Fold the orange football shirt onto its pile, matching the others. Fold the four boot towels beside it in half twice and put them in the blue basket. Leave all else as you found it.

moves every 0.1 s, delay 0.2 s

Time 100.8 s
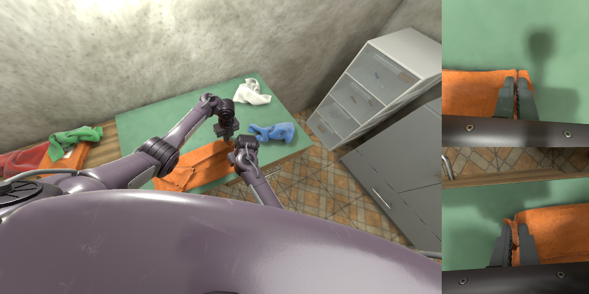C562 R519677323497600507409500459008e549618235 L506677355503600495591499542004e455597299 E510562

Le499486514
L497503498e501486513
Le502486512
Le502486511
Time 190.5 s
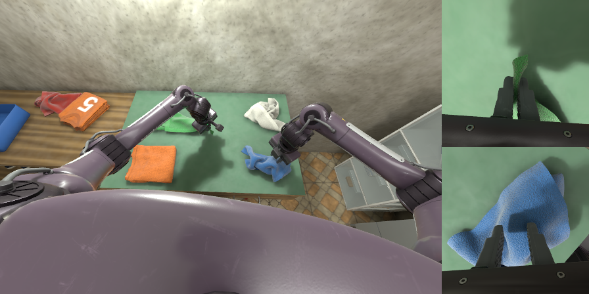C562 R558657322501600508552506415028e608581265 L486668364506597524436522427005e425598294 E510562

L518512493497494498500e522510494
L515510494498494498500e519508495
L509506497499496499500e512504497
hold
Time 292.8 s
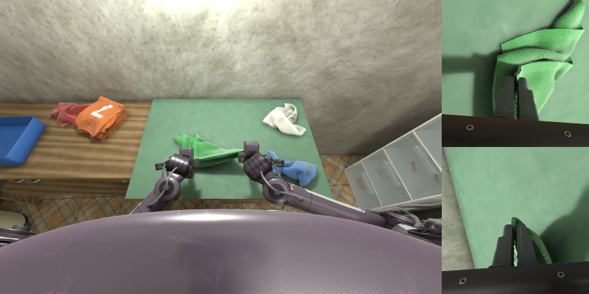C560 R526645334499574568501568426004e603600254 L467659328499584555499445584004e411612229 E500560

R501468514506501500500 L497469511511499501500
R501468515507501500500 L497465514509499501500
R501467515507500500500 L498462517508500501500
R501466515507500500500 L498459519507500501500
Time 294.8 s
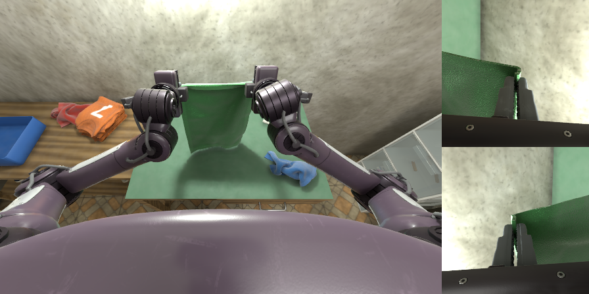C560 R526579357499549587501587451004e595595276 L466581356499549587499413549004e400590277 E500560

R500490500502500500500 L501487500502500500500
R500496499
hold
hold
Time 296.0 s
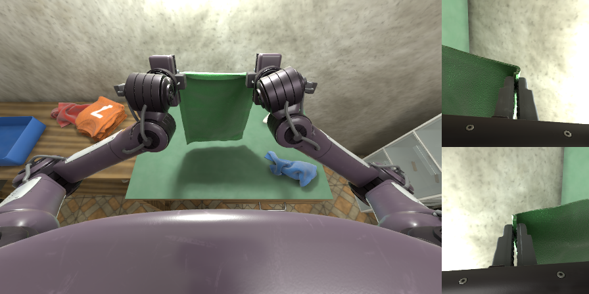C560 R526574358499547588501588453004e594594278 L466575357499547588499412547004e400588279 E500560

hold
hold
hold
hold
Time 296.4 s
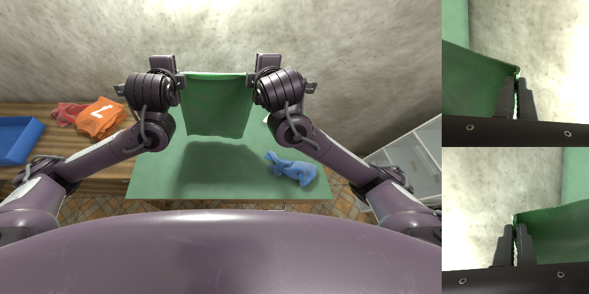C560 R526574358499547588501588453004e594594278 L466575357499547588499412547004e400588279 E500560

hold
hold
hold
hold
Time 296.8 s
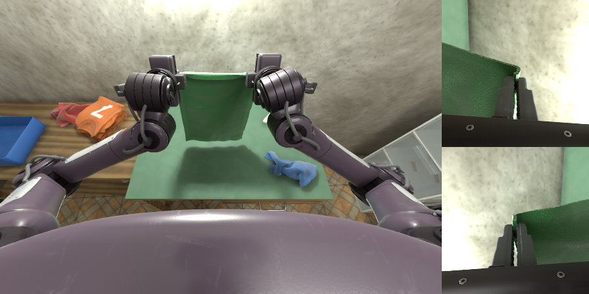C560 R526574358499547588501588453004e594594278 L466575357499547588499412547004e400588279 E500560

hold
hold
hold
hold
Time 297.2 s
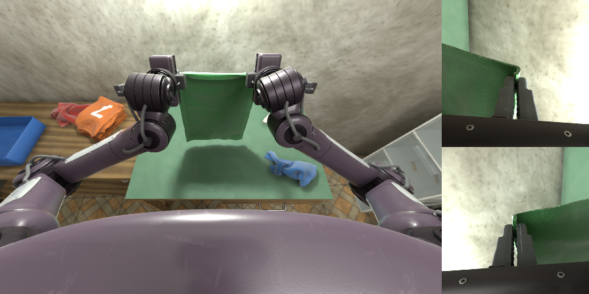C560 R526574358499547588501588453004e594594278 L466575357499547588499412547004e400588279 E500560

hold
hold
hold
hold
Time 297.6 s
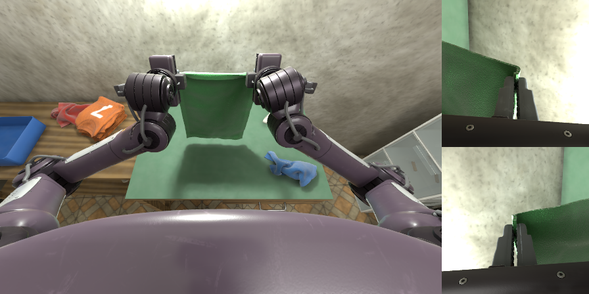C560 R526574358499547588501588453004e594594278 L466575357499547588499412547004e400588279 E500560

hold
hold
hold
hold
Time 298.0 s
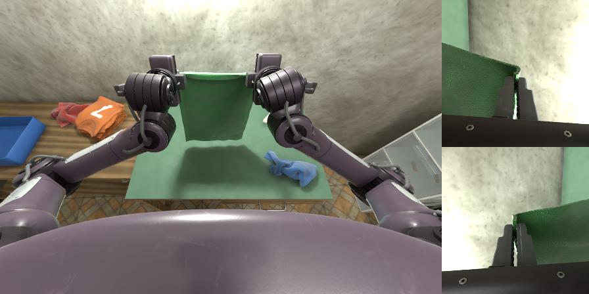C560 R526574358499547588501588453004e594594278 L466575357499547588499412547004e400588279 E500560

hold
hold
hold
hold
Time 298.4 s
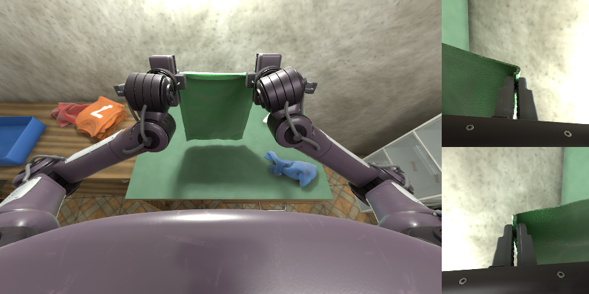C560 R526574358499547588501588453004e594594278 L466575357499547588499412547004e400588279 E500560

hold
hold
hold
hold
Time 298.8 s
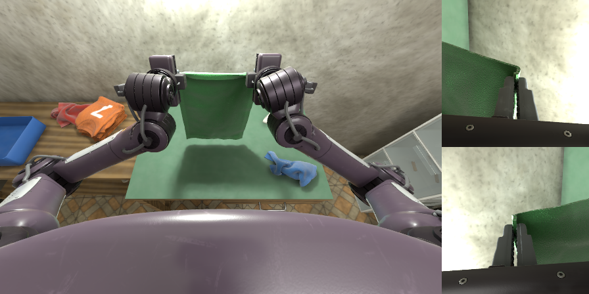C560 R526574358499547588501588453004e594594278 L466575357499547588499412547004e400588279 E500560

hold
hold
hold
hold
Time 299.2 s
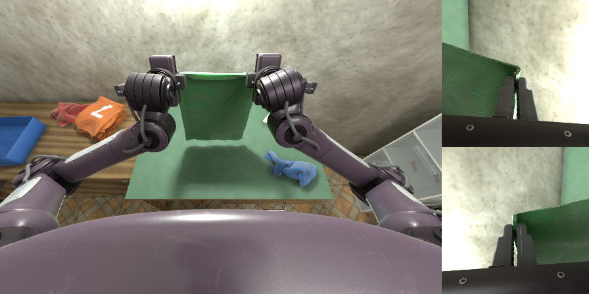C560 R526574358499547588501588453004e594594278 L466575357499547588499412547004e400588279 E500560

hold
hold
hold
hold
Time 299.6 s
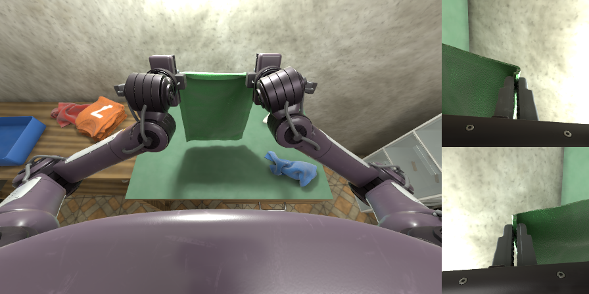C560 R526574358499547588501588453004e594594278 L466575357499547588499412547004e400588279 E500560

hold
hold
hold
hold
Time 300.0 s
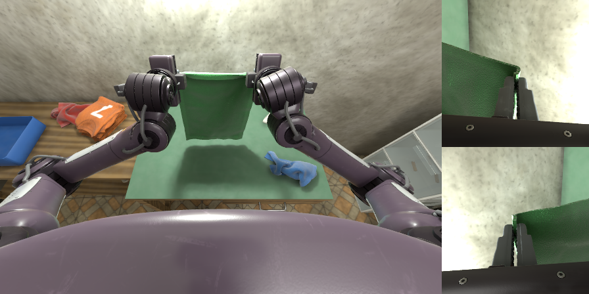C560 R526574358499547588501588453004e594594278 L466575357499547588499412547004e400588279 E500560

hold
hold
hold
hold
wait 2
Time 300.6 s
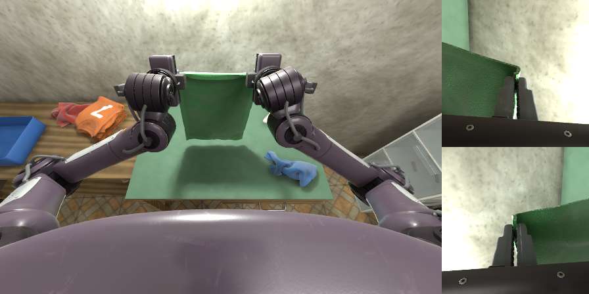C560 R526574358499547588501588453004e594594278 L466575357499547588499412547004e400588279 E500560

hold
hold
hold
R500500489499500500500 L500500490499500500500
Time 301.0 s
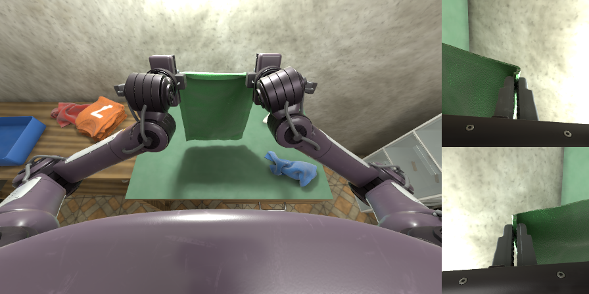C560 R526574358499547588501588453004e594594278 L466575357499547588499412547004e400588279 E500560

R500502480498500500500 L500501481498500500500
R500502477498500500500 L501501476498500501500
R500503477497500500500 L501503476497500501500
R501504478496500500500 L500504478496500500500
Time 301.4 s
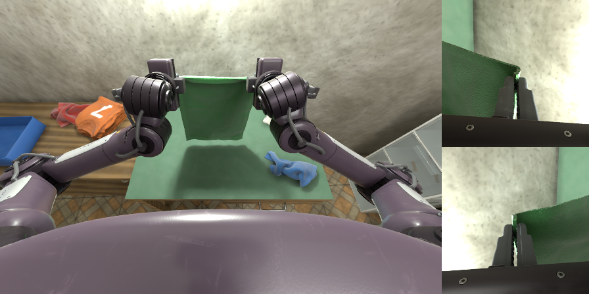C560 R526575350499550587500587450004e598591277 L466576349498550587499413550004e395582279 E500560

R501506479496500500500 L501505479496501500500e494494498
R500507481496500500500 L501506480496500500500e495494498
R500507482495500500500 L500506482496500500500e497496498
R500508484495499500500 L500507485495500500500
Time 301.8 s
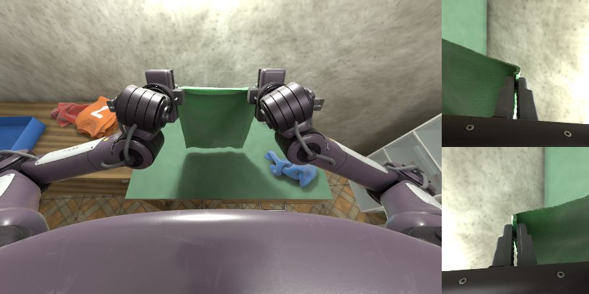C560 R526578342499555584500584445004e601589276 L466578341499555583499417555004e391578278 E500560

R500509488495499500500 L500508488495500500500
R500509493496500500500 L501510492496500500500
R500511497496501500500 L501511498497500500500
R500513504 L500512505498500500500
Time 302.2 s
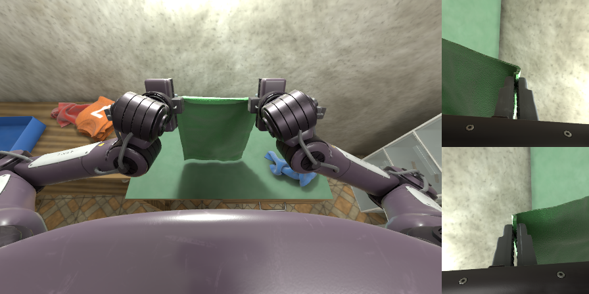C560 R526582338498560580501580440004e601591274 L466582337499560580499420560004e390578277 E500560

R500514510 L500513511
R500515515 L500515516
R500516519 L500517519
R500517520 L500517520
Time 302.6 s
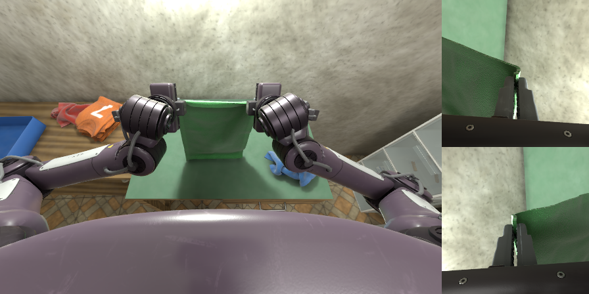C560 R526588342499562579500579438004e600594272 L466588342499561579499421561004e393584276 E500560

R500517520 L500516519
R500516519 L501516518
R499516517499500500500 L501516517499500500500
R500517516 L500517516
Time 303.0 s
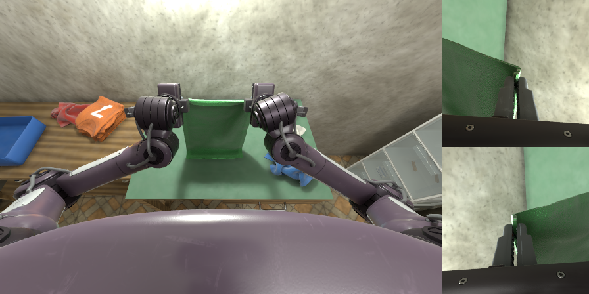C560 R526596352499562579500579438004e593601268 L466596351499561579499421561004e403596272 E500560

R500517516 L499517516
R500517516 L499517516499499501500
R500516516499500500500 L500517517
R499517517e469515491 L500516517
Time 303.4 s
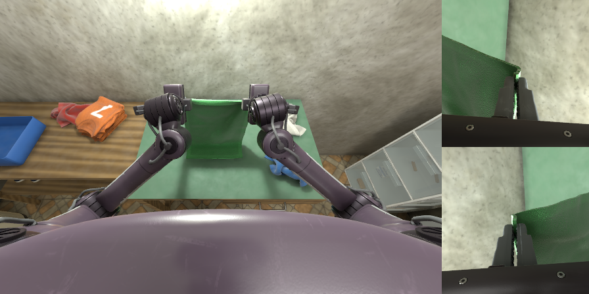C560 R526604360499562578500578438004e584608263 L466604359499563578499422563004e422611262 E500560

R499517517499500500500 L500516516500500500500
R499516516 L499516516
R500516516499500499500 L500516516499500500500
R500516516 L500515516
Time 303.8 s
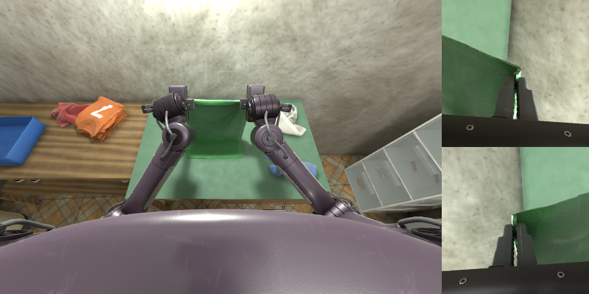C560 R526613369499564577501577436004e573613260 L466613368498564577499423564004e438617254 E500560

R500515516499500500500 L500514517
R499515515 L500515516
R499515515 L500514514499500500500
R500514515499500500500 L500514514
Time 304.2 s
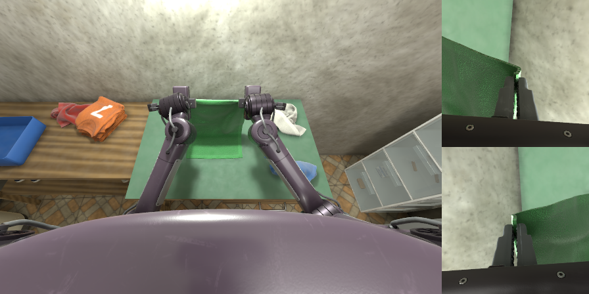C560 R525619375499565576501576435004e566615260 L466619375498564577499423564004e446617254 E500560

R500513514 L500513515
R500513513 L500513514499500499500
R500512513 L500513513
R500512513499500500500 L499512512499500500500e510496509
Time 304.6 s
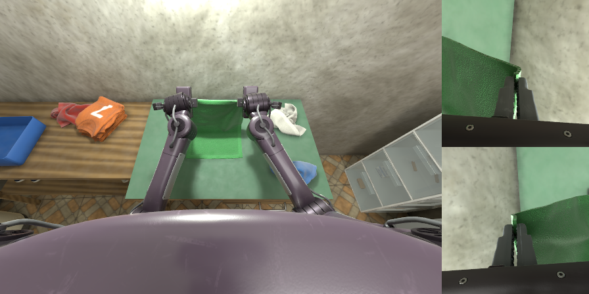C560 R525626382499566575501575434004e561615262 L466626382499565576499424565004e451616257 E500560

R499512512 L499511511
R500510511 L500511511
R500510510 L500510511
R500509510499500500500 L500509510499500500500
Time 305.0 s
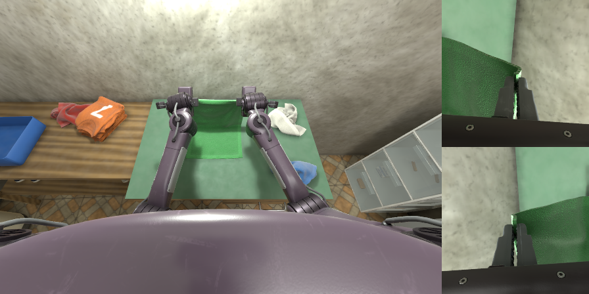C560 R525631388499566575501575434004e558614265 L466631387499566575499425566004e454614260 E500560

R500508509 L500509509e498496511
R500508508 L499507508e495497510
R499507506 L499507506e495497509
R499503503 L500503503
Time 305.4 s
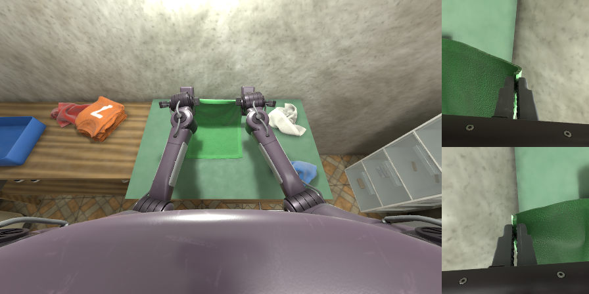C560 R525636393499567574501574433004e556612267 L466636392499567575499425567004e453613263 E500560

R500500500 L500500500
hold
hold
hold
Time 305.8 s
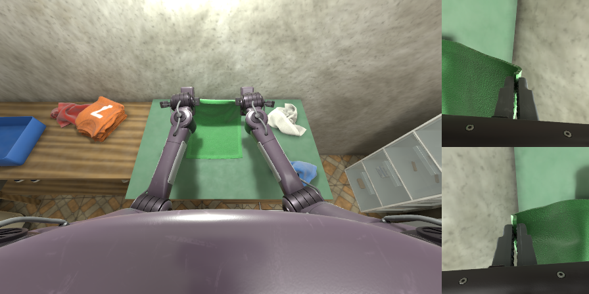C560 R525637394499567574501575433004e555612268 L466637393499567575499425567004e453613264 E500560

hold
hold
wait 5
R500499495498500500500 L499499495498500500500
R500500490497500500500 L499500490497500500500
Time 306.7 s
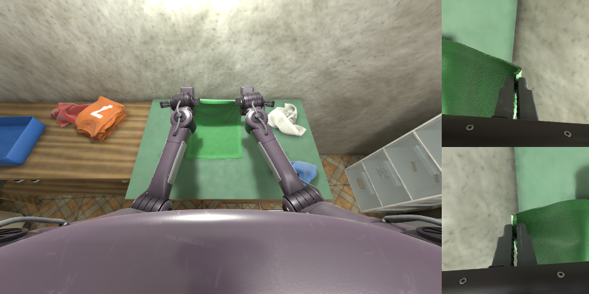C560 R525637394499567574501574433004e555612268 L466637393499567575499425567004e453613264 E500560

R499500487497500500500 L499500487497500500500
R499500486497500500500e497503495 L498500486497500500500
R499501485496500500500 L498500485496500500500
R498502485495500500500 L498502485495500500500
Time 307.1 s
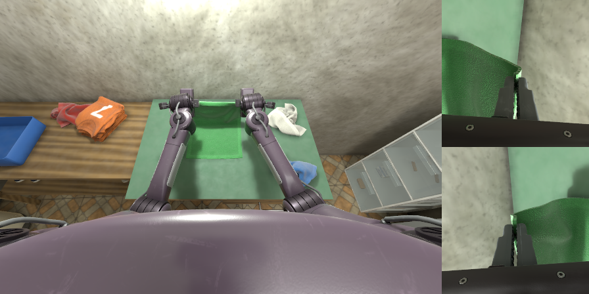C560 R525637388499570571501571430004e555613266 L465637388499570571499429570004e452614262 E500560

R499501485496500500500 L498502485496500500500
R499502484496500500500 L498502484496500500500
R499503482495500500500 L498502482495500500500
R499502482495500500500 L498502482495500500500
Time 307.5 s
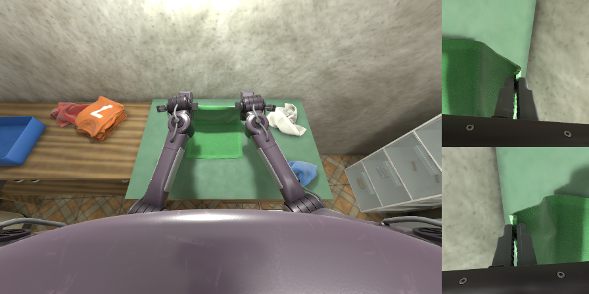C560 R524638383499574567501567426004e556614263 L464638382499574567499433574004e450615258 E500560

R499503482495500500500 L498503482495500500500
R499504482494500500500 L498504482494500500500
R499504482494500500500 L498505482494500500500
R498506481494500500500 L498506481494500500500
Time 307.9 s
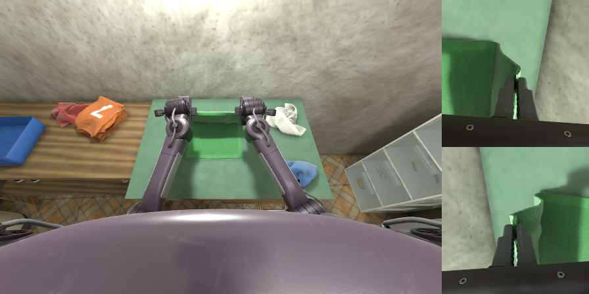C560 R524640374499580560501560420004e558615260 L464640374499580560499439580004e447617256 E500560

R498508481493500500500 L498508481493500500500
R499510481493500499500 L497510481493500500500
R499511482493500499500 L498511482493500500500
R499513482493500500500 L498512482493500500500
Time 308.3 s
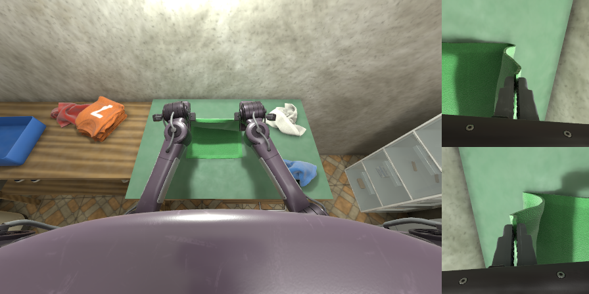C560 R523643367499584554501554416004e559616257 L463643367499584554499446584004e445617252 E500560

R499514482493500500500 L498514482493500500500
R499514482493500500500 L498515482493500500500
R499514483493500500500 L498514483493500500500
R499514484493500500500 L498514484494500500500
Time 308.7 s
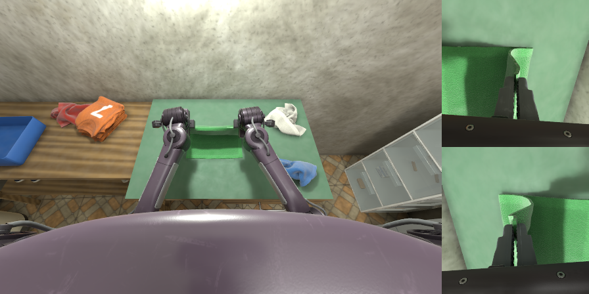C560 R522650359499590544501544410004e559617254 L462650358500590544499456590004e443618249 E500560

R499514485493500500500 L498515485493500500500
R499514485493500500500 L498514485493500500500
R499513486493500500500 L498513486493500500500
R499513486493500500500 L498513486493500500500
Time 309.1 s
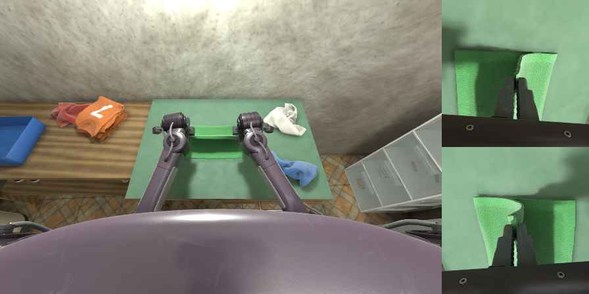C560 R522656353499594535501535406004e557618252 L461656353500593536499464593004e443618247 E500560

R500513487493500499500 L499513487493500500500
R500513488493500499500 L499513488493500500500
R499513489493500500500 L499513489493499500500
R499513490493500500500 L499513491493500500500
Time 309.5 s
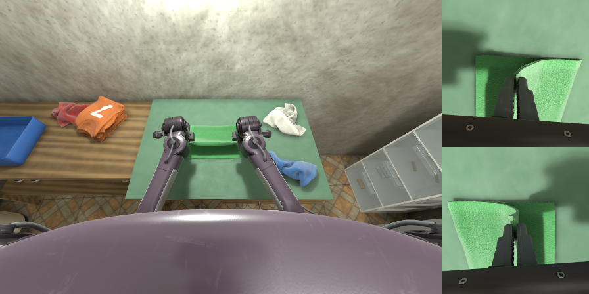C560 R521663348499597524501524403004e556618251 L461663347500597525499475597004e444619246 E500560

R500512492494500500500 L499512493494500500500
R500512495495500500500 L499511494494500500500
R500511496495500500500 L499511495495500500500
R500510496495500500500 L500510496496500500500
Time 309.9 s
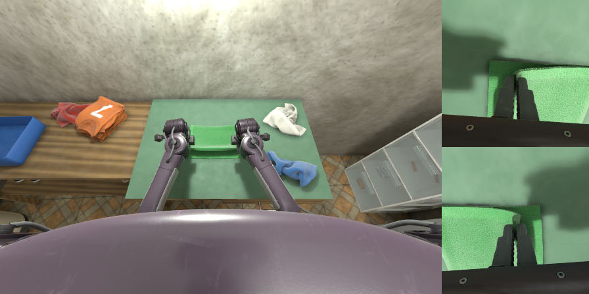C560 R521669345499599516502516401004e553618251 L460669344500599516499484599004e445618247 E500560

R501510497496500500500 L500509497496500501500
R501508498497500500500 L500508498496500501500
R500504499498500500500 L499505498
hold
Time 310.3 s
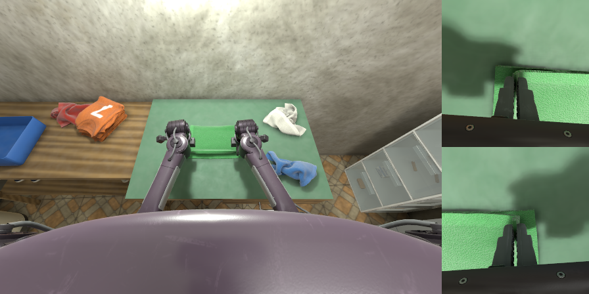C560 R521673344499599511502511401004e551617253 L460673343500599511499489599004e446618249 E500560

L500499499
R501499498
R501500498500500500510 L500499499500500500510
R501500497 L500499497
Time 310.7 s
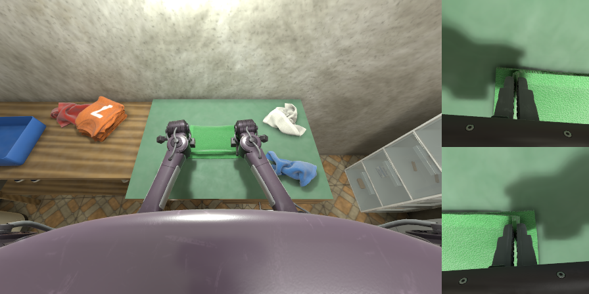C560 R521673344499599510502510401004e550617253 L460673343500599510499490599004e446618249 E500560

R501499495500500499520 L500499494500500500520
R501498493 L500499493
R500498493500500500530 L500499493500500500517
R499499493 L500498494
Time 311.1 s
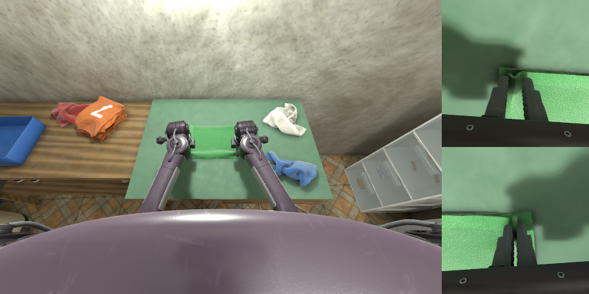C560 R521673342500599510502510401015e552618251 L460673342500599510499490599024e445618248 E500560

R500499493499500500515 L500498494500500500510
R500499494 L500499493
R501498495 L500499493
R503494496 L497494496
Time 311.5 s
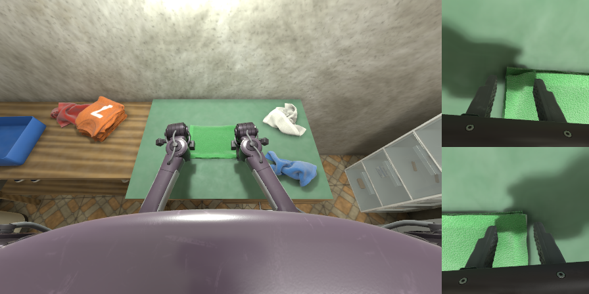C560 R521673340500600510502510400044e552618250 L460673339500599510499490599044e445619245 E500560

R506489498 L495489498
R507487499 L493487499
R507487499 L493487499
R507487499 L493487499
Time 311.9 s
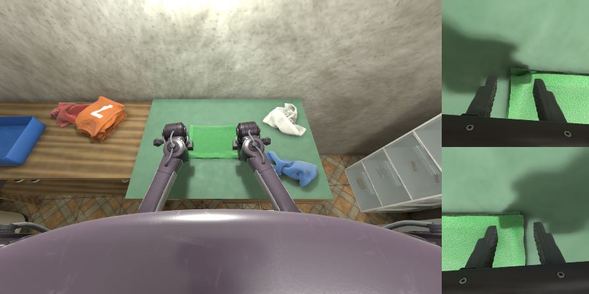C560 R524668339500600510502510400044e554618249 L458668338500599510499490599044e443619244 E500560

R507488499 L493487499
R507488499 L493487499
R507488499 L494488499
R505492499 L496493500
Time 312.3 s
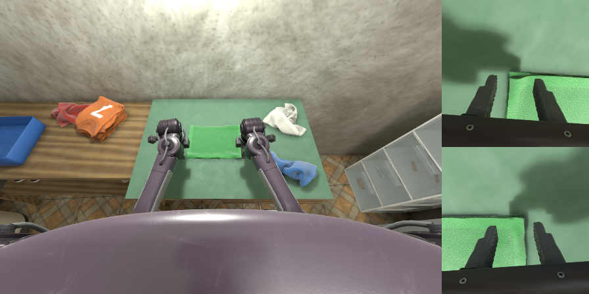C560 R526664339500600510502510400044e555618248 L455664338500599510499490599044e441619245 E500560

hold
L500499499
hold
R500499500
R500494500e500494503 L500495499e499494505
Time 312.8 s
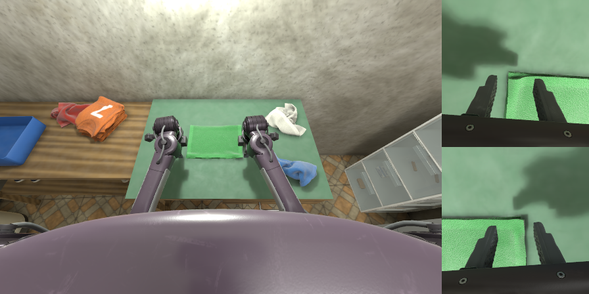C560 R528662339500600509502509400044e555618248 L454662338500599510499490599044e440619245 E500560

R500486499e500486502 L500486499e499485505
R500479499e500480502 L500479499e500480504
R500477498e500479502 L501477499e500479503
R500478499e499479502 L501478499e501479502
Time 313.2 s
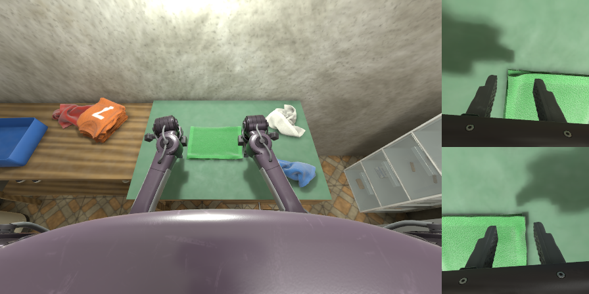C560 R527661339500600509501509400044e556618249 L454661338500599510499490599044e440618246 E500560

R500483499e498480501 L500483499e503480501
R500491499e498488501 L500491499e503488501
R500498499
hold
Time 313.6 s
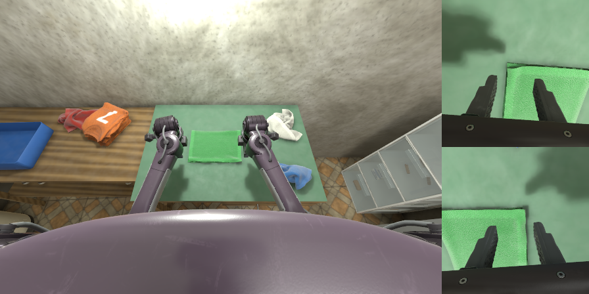C560 R527662339500600510502510400044e556618249 L454662338500599510499490599044e440619246 E500560

hold
hold
hold
B500494500
B501480501
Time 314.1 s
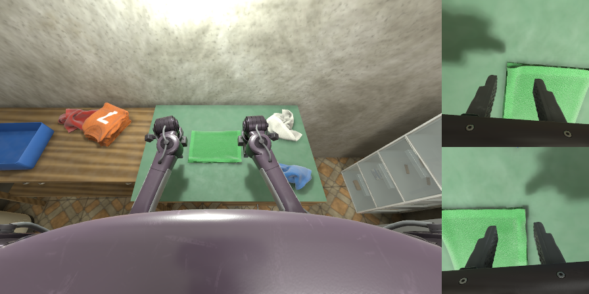C560 R527662339500600509502509400044e556618249 L454662338500599510499490599044e440619246 E500560

B502465503
B503455503
B503452502
B503456502
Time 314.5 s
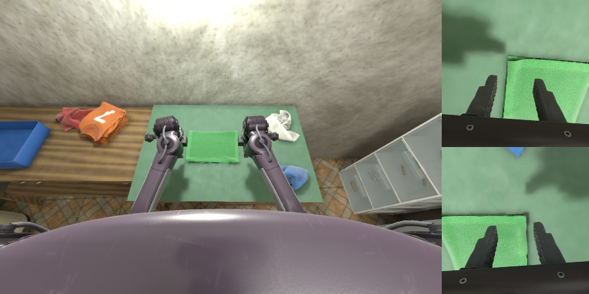C560 R529662339500600510502510400044e557618249 L456662338500599510499490599044e441619246 E500560

B502467502
B501482502
hold
hold
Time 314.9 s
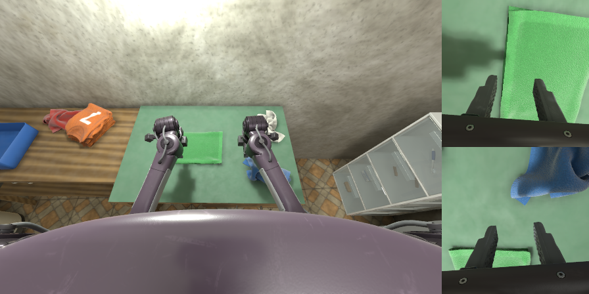C560 R526662339499600509501509400044e553618249 L452662338499599510499490599044e437619245 E500560

hold
hold
hold
hold
